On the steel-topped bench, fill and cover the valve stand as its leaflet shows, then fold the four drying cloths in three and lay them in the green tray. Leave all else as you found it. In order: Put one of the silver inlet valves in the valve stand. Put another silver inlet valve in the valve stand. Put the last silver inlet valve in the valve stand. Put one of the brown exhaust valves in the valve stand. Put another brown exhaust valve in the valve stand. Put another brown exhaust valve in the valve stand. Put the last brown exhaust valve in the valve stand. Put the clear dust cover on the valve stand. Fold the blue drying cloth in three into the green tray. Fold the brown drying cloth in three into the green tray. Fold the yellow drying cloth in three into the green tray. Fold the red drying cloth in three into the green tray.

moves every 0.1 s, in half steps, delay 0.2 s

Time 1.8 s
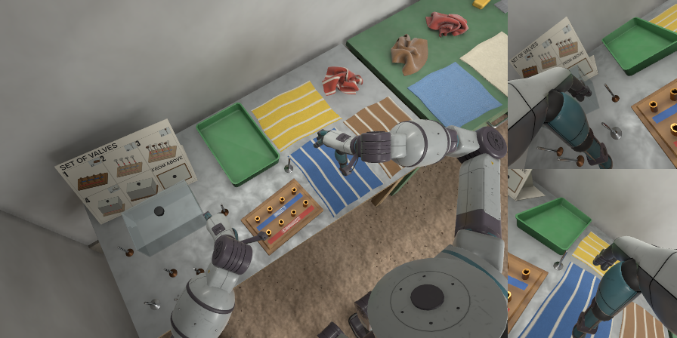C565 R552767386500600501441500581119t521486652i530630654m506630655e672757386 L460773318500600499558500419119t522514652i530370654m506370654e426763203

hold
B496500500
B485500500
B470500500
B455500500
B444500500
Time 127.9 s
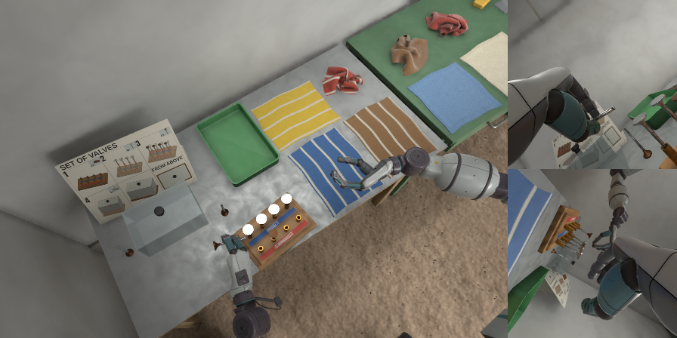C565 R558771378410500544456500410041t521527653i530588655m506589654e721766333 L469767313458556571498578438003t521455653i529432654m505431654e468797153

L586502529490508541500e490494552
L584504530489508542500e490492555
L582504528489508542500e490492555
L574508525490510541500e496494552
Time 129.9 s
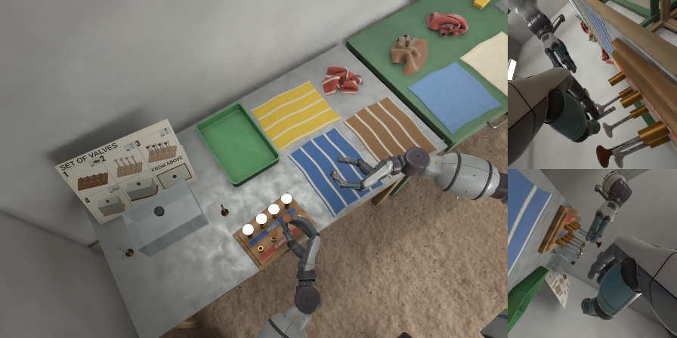C565 R558771378410500544456500410041t521527653i530588655m506589654e721766333 L513784330437494577423501437003t521455653i529432654m505431654e467798176

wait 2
L500502500
L499504499
L499506499
L499508499
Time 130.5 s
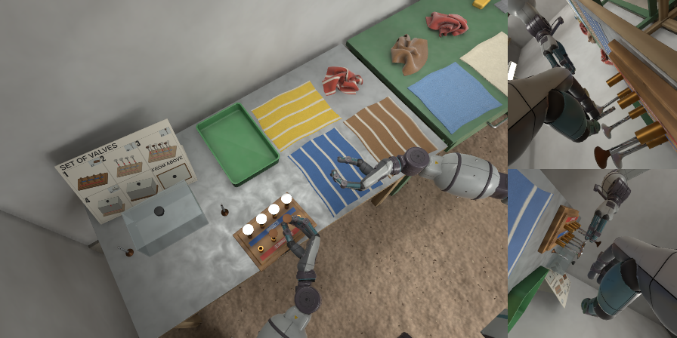C565 R558771378410500544456500410041t521527653i530588655m506589654e721766333 L513785330437494577423501437003t521455653i529432654m505431654e467798176

L500508500
L500506500
L500506500
L500508500
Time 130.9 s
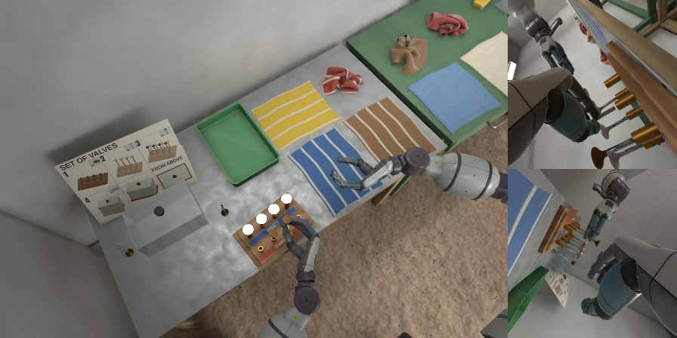C565 R558771378410500544456500410041t521527653i530588655m506589654e721766333 L512786330437494577423501437003t521455653i529432654m505431654e468799175

L500508500
L501508499
L501510499
L500510500
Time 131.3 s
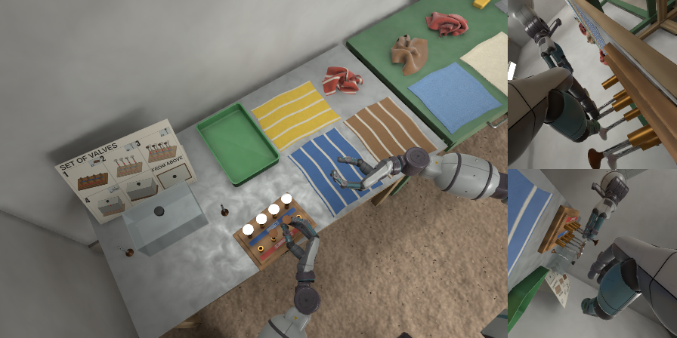C565 R558771378410500544456500410041t521527653i530588655m506589654e721766333 L512788330437494577423501437003t521455653i529432654m505431654e468800175

L500510500
L500510500
L500510500
L500510500
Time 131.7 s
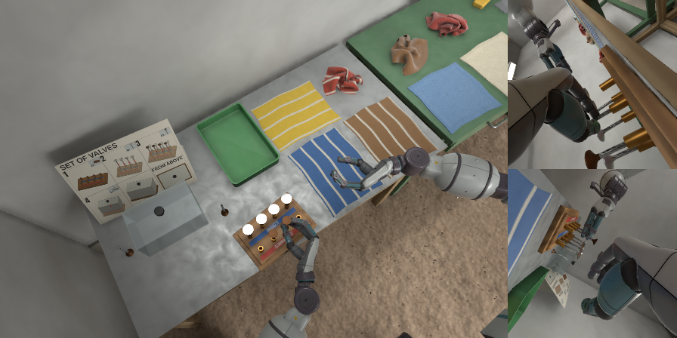C565 R558771378410500544456500410041t521527653i530588655m506589654e721766333 L512790330437494577423501437003t521455653i529432654m505431654e469802174

L500510500
L500508500
hold
L500502500
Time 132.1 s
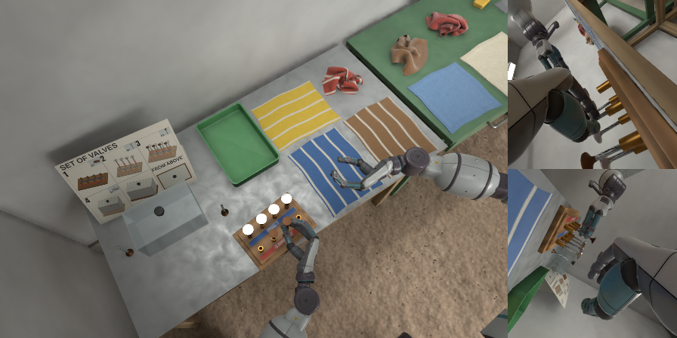C565 R558771378410500544456500410041t521527653i530588655m506589654e721766333 L512792330437494577423501437003t521455653i529432654m505431654e470803174

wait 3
Lt500494499i500504499m500501500
Lt501500500i500501500m500501500
Lt500501500i500499500m500499500
hold
Lt500500499i500499500m500498500
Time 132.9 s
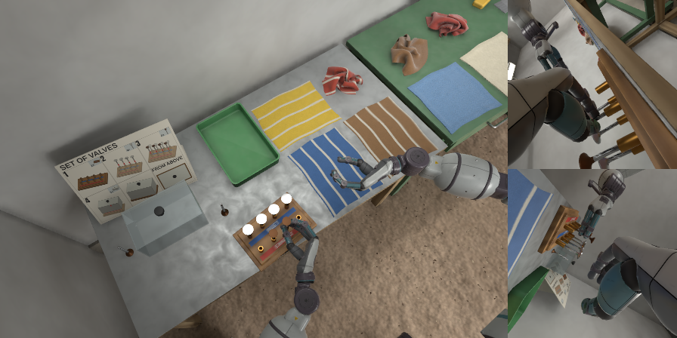C565 R558771378410500544456500410041t521527653i530588655m506589654e721766333 L512792330437494577423501437005t521457653i529432655m505431655e470803174

Lt500501500i500499500m500498500
Lt500505500i500494500m500495500
Lt500509500i500489500m500491500
Lt500511500i500487500m500488500
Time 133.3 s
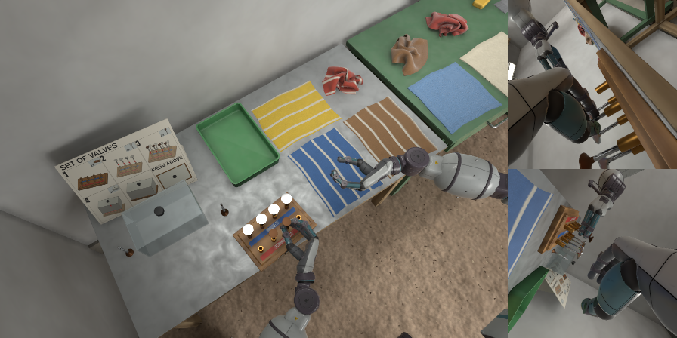C565 R558771378410500544456500410041t521527653i530588655m506589654e721766333 L512792330437494577423501437008t521458653i529430655m505429654e470803174

Li500489500m500490500
hold
hold
hold
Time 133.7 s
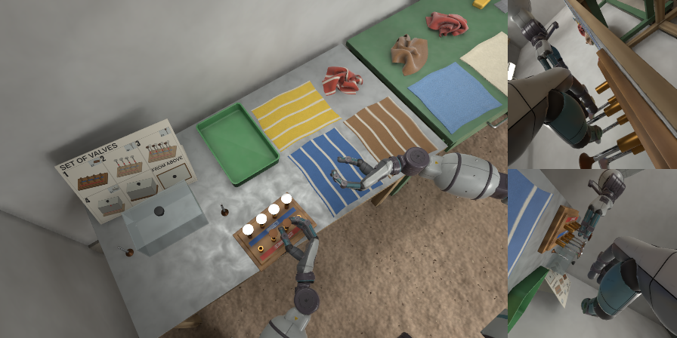C565 R558771378410500544456500410041t521527653i530588655m506589654e721766333 L512792330437494577423501437031t521468653i529417655m505417654e470803174

hold
L501500499
L504500493
L510498487e494494494
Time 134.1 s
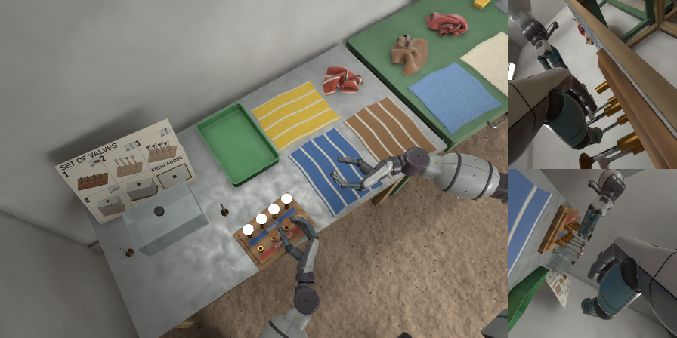C565 R558771378410500544456500410041t521527653i530588655m506589654e721766333 L512792330437494577423501437034t521469653i529415655m505415654e470803174

L516498482
L520496477
L524496470
L525490469
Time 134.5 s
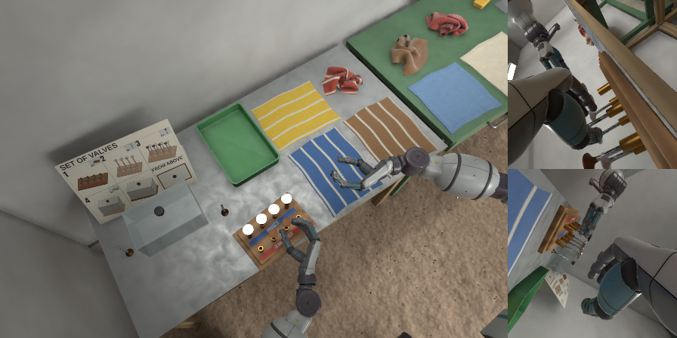C565 R558771378410500544456500410041t521527653i530588655m506589654e721766333 L515792327437494577423501437034t521469653i529415655m505415654e469803172

L524480470
L521472476
L517470477
L514476483
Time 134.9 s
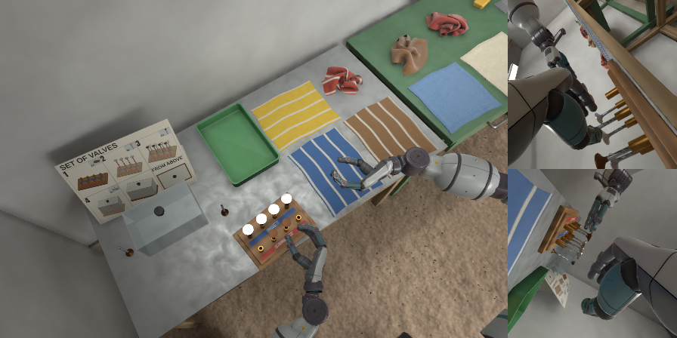C565 R558771378410500544456500410041t521527653i530588655m506589654e721766333 L519789321437494577423501437034t521469653i529415655m505415654e469802170

L507486490
hold
hold
hold
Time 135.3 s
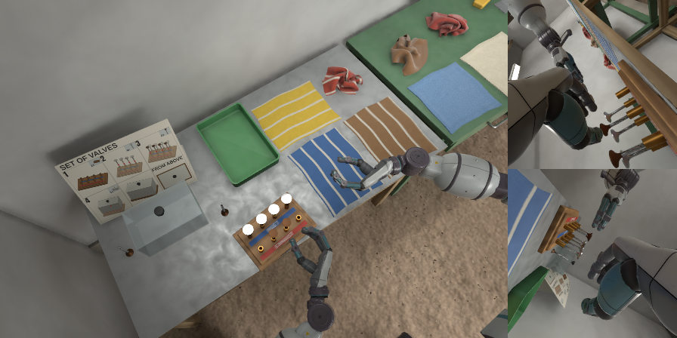C565 R558771378410500544456500410041t521527653i530588655m506589654e721766333 L522785318437494577423501437034t521469653i529415655m505415654e468801170

L492492497500500492500
L483480494501498482500
L470468490501496470500e491484486
L465460487501494459500e490480484
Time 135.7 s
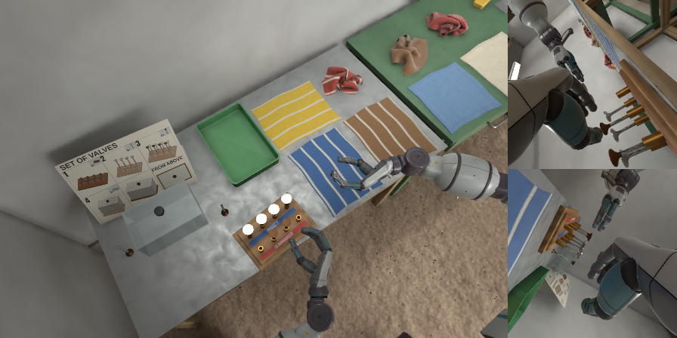C565 R558771378410500544456500410041t521527653i530588655m506589654e721766333 L520784318436497577423506436034t521469653i529415655m505415654e468800169

L458454486503492455500e490478482
L456454485501492453500e490480482
L455456486503492455500e490478482
L455454486503494455500e491478480
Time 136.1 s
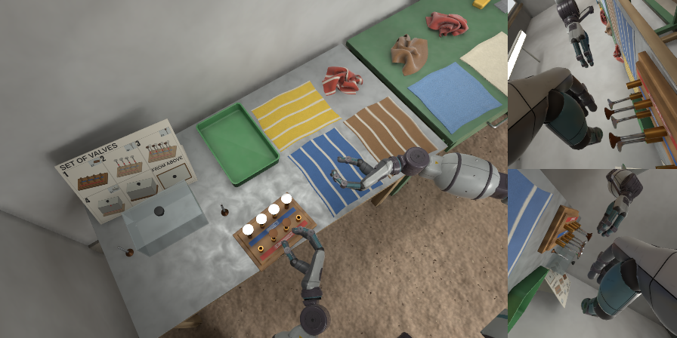C565 R558771378410500544456500410041t521527653i530588655m506589654e721766333 L512776315434516574431528433034t521469653i529415655m505415654e466796165

L452454486503494455500e493476479
L448458485503492455500e491474475
L432466486504492456500e491472463
L415474486506492458500
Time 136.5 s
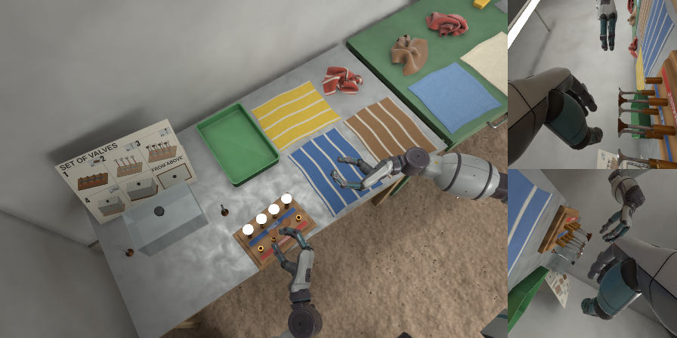C565 R558771378410500544456500410041t521527653i530588655m506589654e721766333 L503768312439535571447549431034t521469653i529415655m505415654e464791161

L402484485506492460500
L395488483506492463500
L394492485507492465500
L394494485507492465500
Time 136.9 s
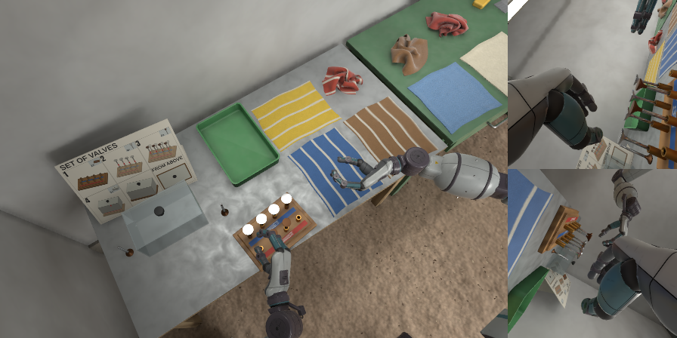C565 R558771378410500544456500410041t521527653i530588655m506589654e721766333 L485765309448549569468564430034t521469653i529415655m505415654e463785150

L394494485508492466500e503474455
L394494485507492467500
L394494485506492466500
L394496485507492465500
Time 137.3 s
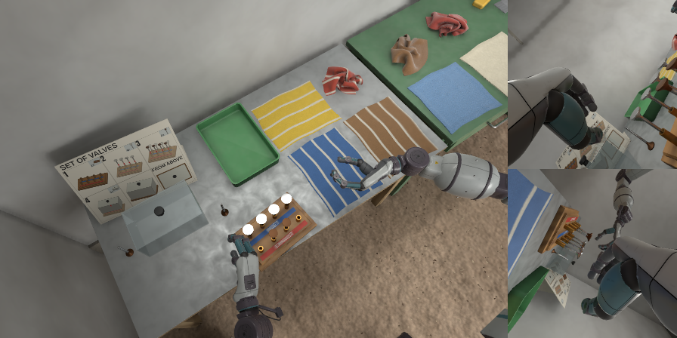C565 R558771378410500544456500410041t521527653i530588655m506589654e721766333 L464764306457558570488573433034t521469653i529415655m505415654e464779140

L394496485507490465500
L394496485507490465500
L397498485510490462500
L402506487514488460500
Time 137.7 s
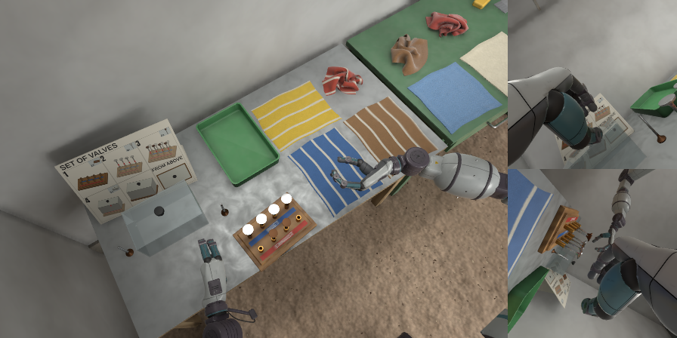C565 R558771378410500544456500410041t521527653i530588655m506589654e721766333 L443763303468564570511576436034t521469653i529415655m505415654e463775136

L409514489515488459500
L414516490515486459500e504520507
L415516492517486460500
L418516492517486460500
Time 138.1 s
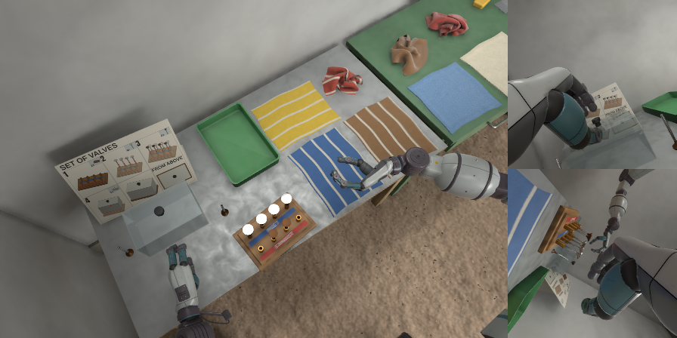C565 R558771378410500544456500410041t521527653i530588655m506589654e721766333 L425765300482564575538575445034t521469653i529415655m505415654e464776135

L418518492517486460500
L418518492515486459500
L419520493517486458500
L418516492517486460500
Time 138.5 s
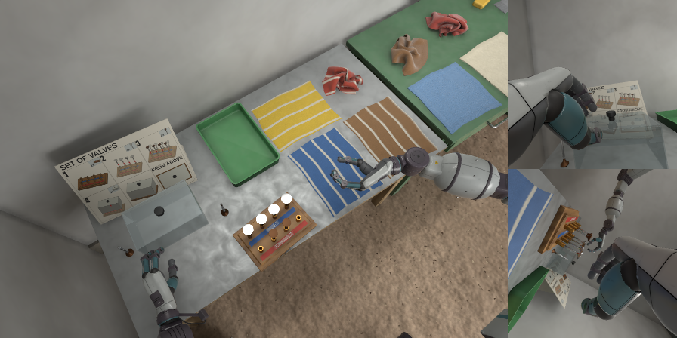C565 R558771378410500544456500410041t521527653i530588655m506589654e721766333 L408769299492559581562566458034t521469653i529415655m505415654e465781138

L418518492517486460500
L418518492515486459500
L421520492515486459500e497510528
L421522492517486460500
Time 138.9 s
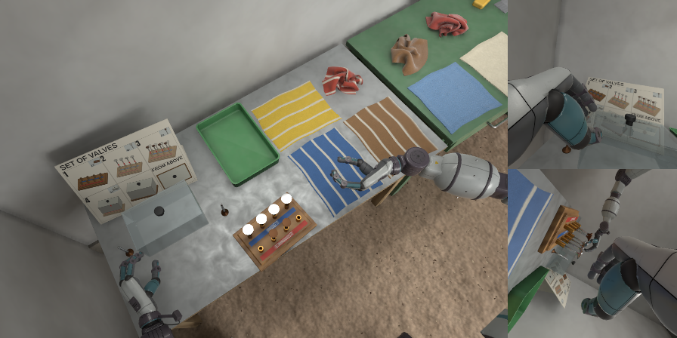C565 R558771378410500544456500410041t521527653i530588655m506589654e721766333 L392772297501550587583548471034t521469653i529415655m505415654e464784143

L421534495518486462500
L421548497520484460500
L424566500520484460500
L426574503520484463500
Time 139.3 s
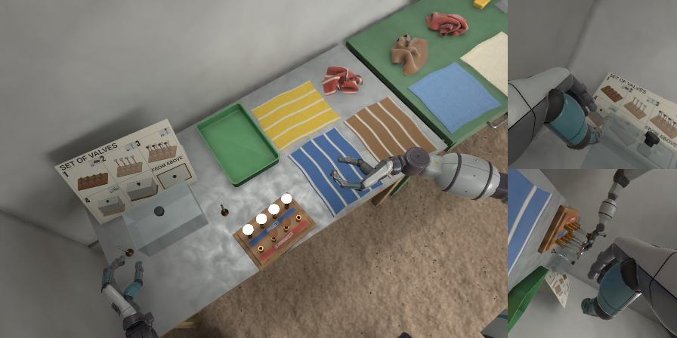C565 R558771378410500544456500410041t521527653i530588655m506589654e721766333 L377778296505537593595526484034t521469653i529415655m505415654e464787150

L436574510517486469500
L448570519514486475500
L465558530511490483500
L480550537506494492500
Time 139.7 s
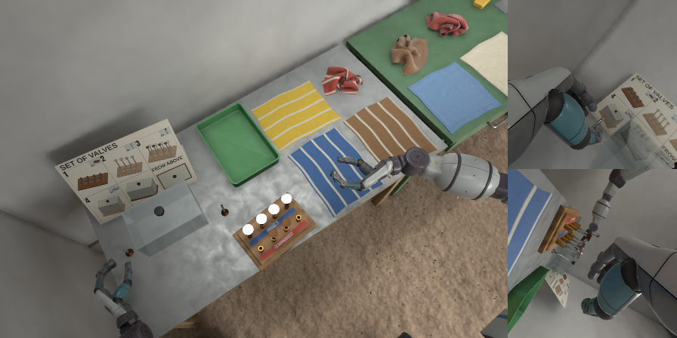C565 R558771378410500544456500410041t521527653i530588655m506589654e721766333 L364791298504524597600505495034t521469653i529415655m505415654e466794161

L492538540501496496500
L496530535
L497522528
L500514520e499500518
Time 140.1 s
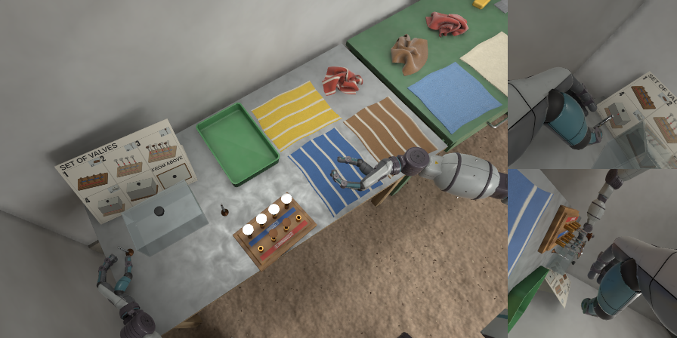C565 R558771378410500544456500410041t521527653i530588655m506589654e721766333 L361799305502521598600500498034t521469653i529415655m505415654e467797171

L500508511
hold
hold
hold
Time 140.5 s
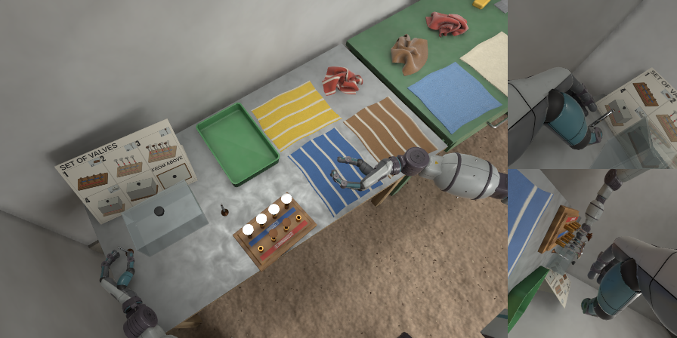C565 R558771378410500544456500410041t521527653i530588655m506589654e721766333 L361801308502521598600500498034t521469653i529415655m505415654e467797173

L500502503t500497500i500503500m501503500
L500502506t500498500i500501500m501500500
L500502511t500495499i500503499m500501499
L501502513t500498500i500502500m500502500
L501502513t500499500i500501500m500501500
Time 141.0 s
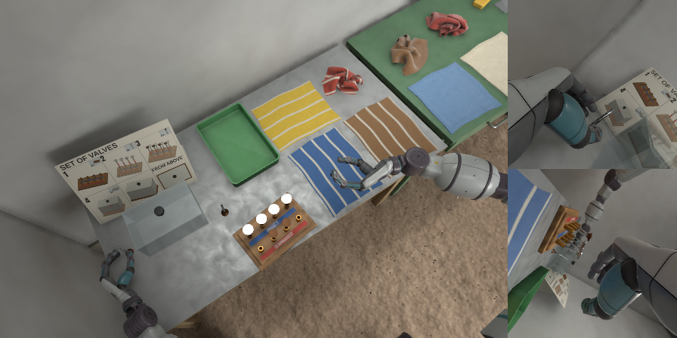C565 R558771378410500544456500410041t521527653i530588655m506589654e721766333 L361802309502522598600500498030t521467653i529417654m506416654e467797175

L500502511t500496500i500503500m500501500
L500502508t500500501i500501500m500501500
Lt500499500
L499502501t500495499i500504499m500503500
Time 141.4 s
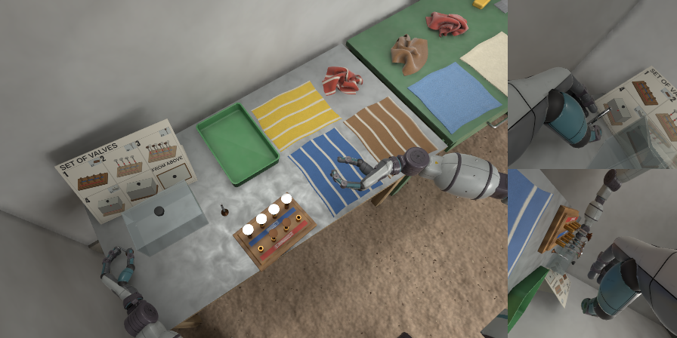C565 R558771378410500544456500410041t521527653i530588655m506589654e721766333 L361802311502521598600500498025t521464653i529419654m506418654e467798177

Lt500501500i500499500m500499500
Lt500497500i500501500m500499500
Lt500503501i500498501m500500501
hold
Lt500499500i500502500m500503500
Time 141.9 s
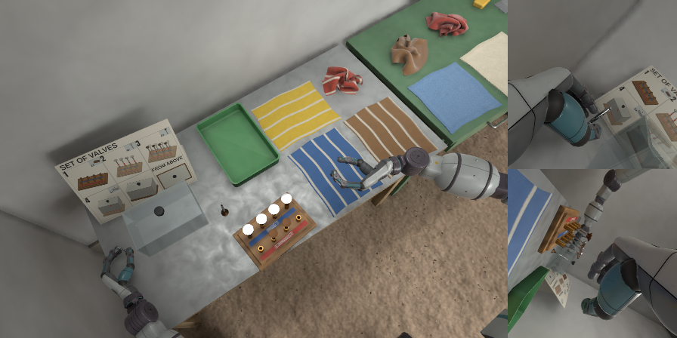C565 R558771378410500544456500410041t521527653i530588655m506589654e721766333 L361802311502522598600500498023t521463653i529420654m506419655e467798177

Lt500495500i500505500m500505500
Lm500506500
Lt500496500i500505500m500505500
Lt500496500i500505500m500506500
Lt500496500i500505500m500506500
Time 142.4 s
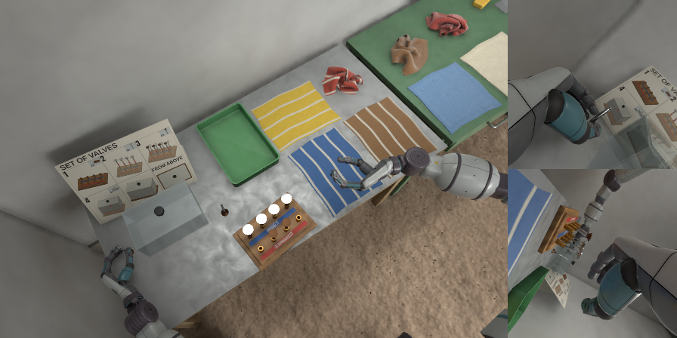C565 R558771378410500544456500410041t521527653i530588655m506589654e721766333 L361802311502522598600500498014t522459653i529424655m506425655e467798177

Lt500496500i500505500m500505500
Lt500496500i500505500m500506500
Lt499500500i500505500m500501500
Lt500498499i500502499m500501499
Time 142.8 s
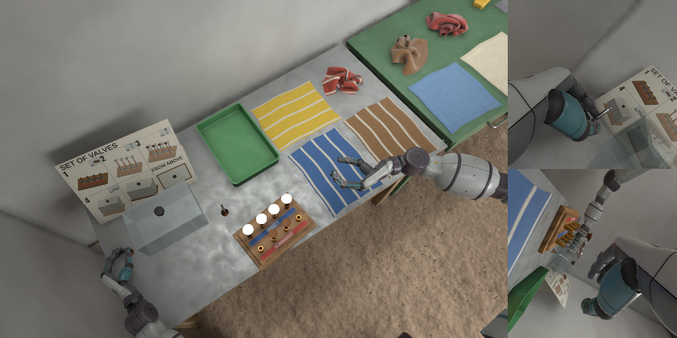C565 R558771378410500544456500410041t521527653i530588655m506589654e721766333 L361802311502522598600500498005t522456654i529430655m506430655e467798177

Lt500492497i500503498m500502498
Lt501487496i500505497m500504498
Lt501487496i500507497
hold
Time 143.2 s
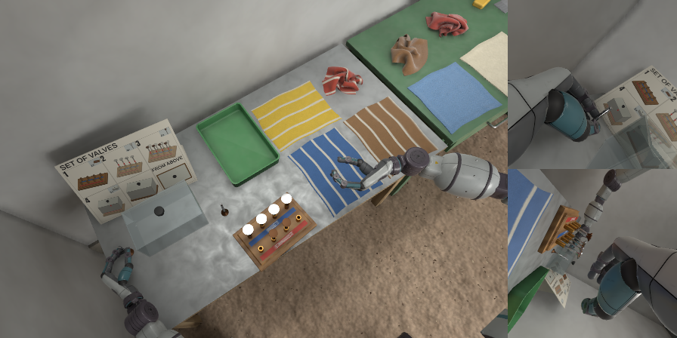C565 R558771378410500544456500410041t521527653i530588655m506589654e721766333 L361802311502522598600500498004t522455653i529431654m506431655e467798177

Lt501489497i500507498
hold
hold
L503488494
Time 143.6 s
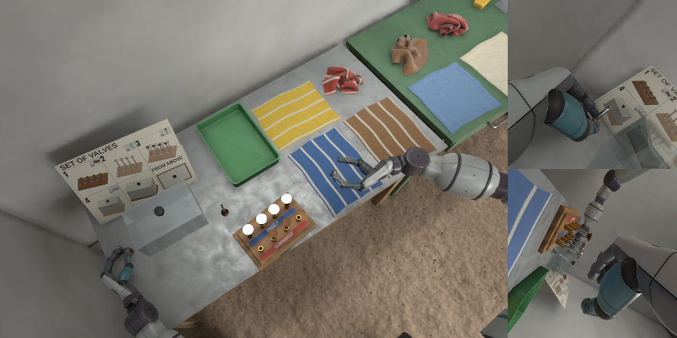C565 R558771378410500544456500410041t521527653i530588655m506589654e721766333 L361802311502522598600500498003t522454653i530431654m506431655e467798177

L506472489
L510452482
L516438479499502504500
L528426477494506514500
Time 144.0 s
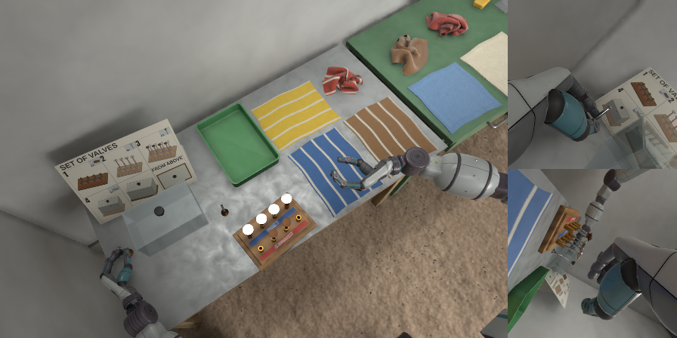C565 R558771378410500544456500410041t521527653i530588655m506589654e721766333 L362798309502522598600500498003t522454653i530431655m506431655e467798175

L541422479489510525500
L549432484483512534500
L554446491482514538500
L554458497482516541500e484456448
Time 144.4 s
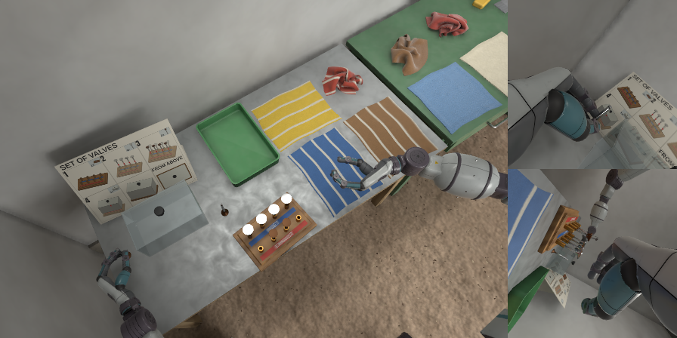C565 R558771378410500544456500410041t521527653i530588655m506589654e721766333 L369783305502529596599515493003t522454653i530431655m506431655e465795165

L552460498482518541500
L552460496480516542500
L555460496480516542500
L561462498480516542500
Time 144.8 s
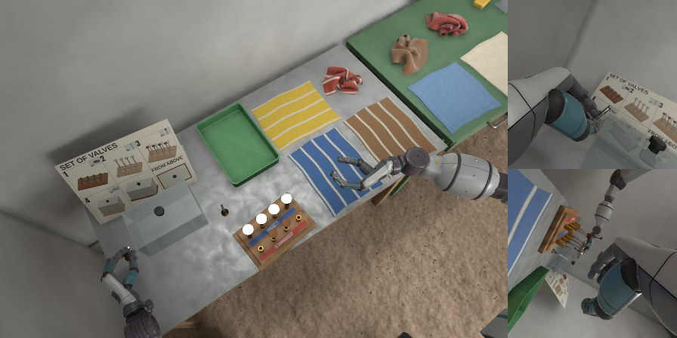C565 R558771378410500544456500410041t521527653i530588655m506589654e721766333 L379776304502543590589540480003t522454653i530431655m506431655e463787156

L566464501482516541500
L582472508482514541500
L595478513485512541500
L606484515486512542500
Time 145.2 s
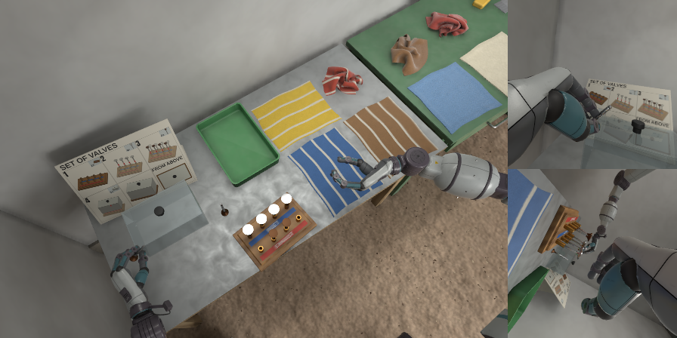C565 R558771378410500544456500410041t521527653i530588655m506589654e721766333 L392769304496554584572560465003t522454653i530431655m506431655e462781149

L609486515487512541500
L610486517487512541500
L609486518487512541500
L609488518486512542500
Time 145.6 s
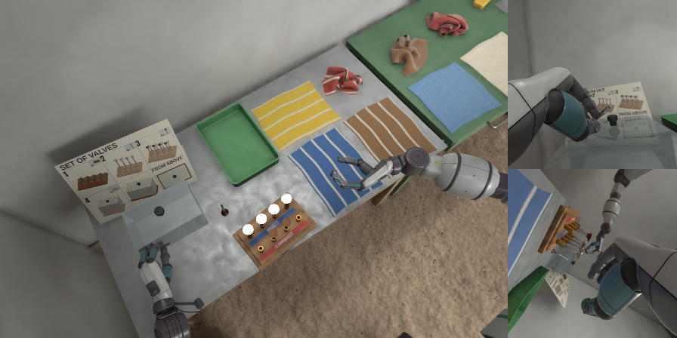C565 R558771378410500544456500410041t521527653i530588655m506589654e721766333 L413766307485559579549574454003t522454653i530431655m506431655e464785146

L609488518487510541500e500498497
L610490520487510541500e499500504
L610492520489510540500e499502510
L609496524490510541500
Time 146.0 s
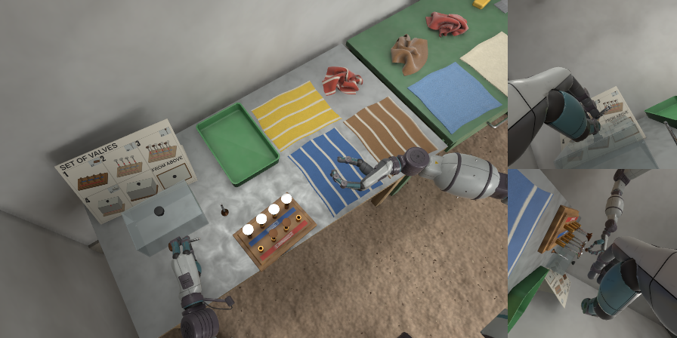C565 R558771378410500544456500410041t521527653i530588655m506589654e721766333 L434764311472560575523580444003t522454653i530431655m506431655e464786146

L608498525492508540500
L606502529492508540500
L606504529493506538500
L608506531493506538500
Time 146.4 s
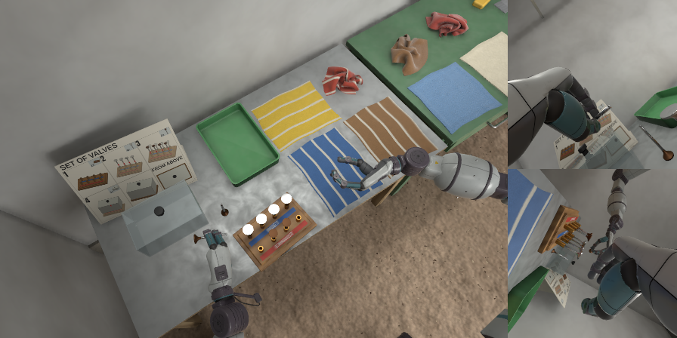C565 R558771378410500544456500410041t521527653i530588655m506589654e721766333 L456763316459555573496579439003t522454653i530431655m506432655e465790151

L608506531494506537500e503522551
L606504532494506540500e502516555
L605506531494506540500e503516559
L605504531494508540500e506514565
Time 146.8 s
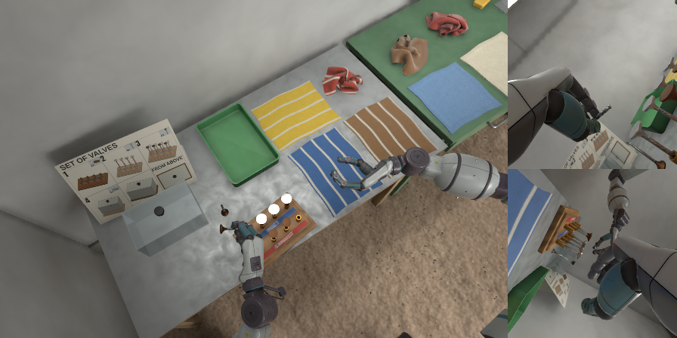C565 R558771378410500544456500410041t521527653i530588655m506589654e721766333 L477764322448546572474572436003t522454653i530431655m506432655e466795162

L605508531493508538500e506514565
L602510531494506540500e509514568
L595516529496504544500e510514564
L581524527497504545500e511514554
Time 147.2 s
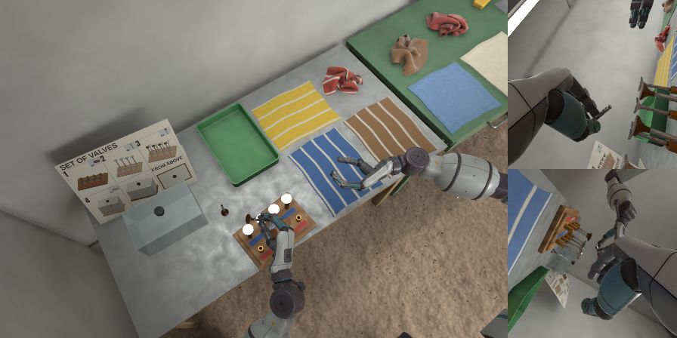C565 R558771378410500544456500410041t521527653i530588655m506589654e721766333 L497765328440533573452559435003t522454653i530431655m506432655e467798175

L568530522499504547500e511514540
L558534521499504547500
L554534520499504547500
L552536521499504547500
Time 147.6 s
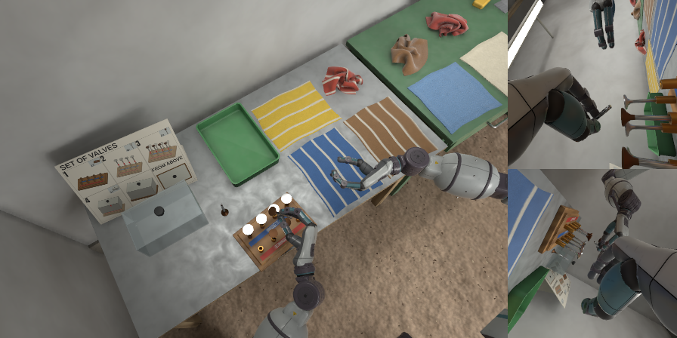C565 R558771378410500544456500410041t521527653i530588655m506589654e721766333 L512769333434513574435539435003t522454653i530431655m506432655e470802184

L550538521499502547500
L540540517500502542500
L531542514500502537500
L518546510500502531500e506508500
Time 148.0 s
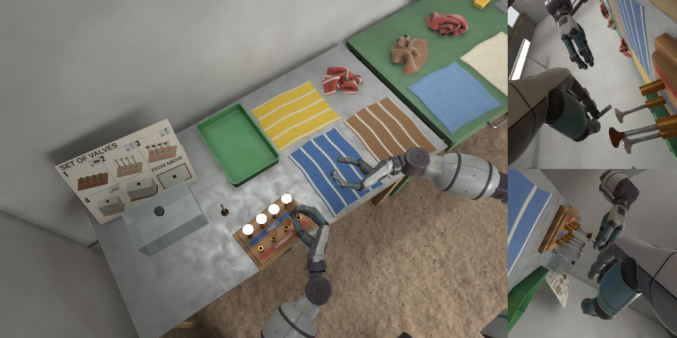C565 R558771378410500544456500410041t521527653i530588655m506589654e721766333 L521776338434492575425516436003t522454653i530431655m506432655e472805189

L510546507500502525500
L504540504500502520500
L501530504500502514500
L500516503500500508500
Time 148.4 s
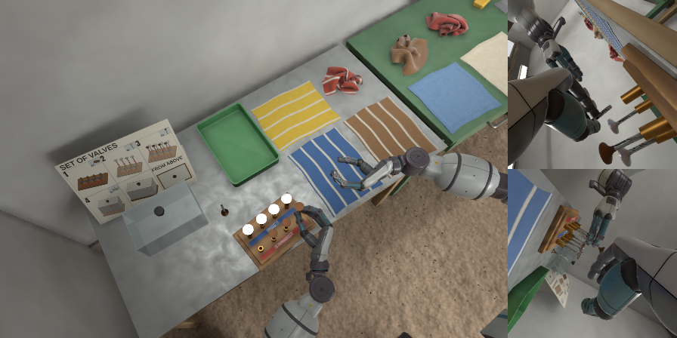C565 R558771378410500544456500410041t521527653i530588655m506589654e721766333 L524784339438479576422502437003t522454653i530431655m506432655e474807188

hold
hold
hold
hold
hold
